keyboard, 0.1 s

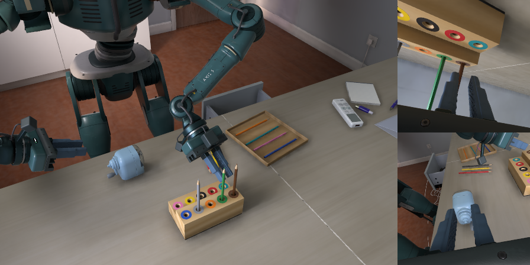R -300 589 630, 76 42 50, 54 1 -84, 22. L 67 660 603, 54 53 -65, 75 5 66, 16. Base. Camera 762, 0 65 76, 100 0 0

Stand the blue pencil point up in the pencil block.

L> d4 r4 w10 q1 j4
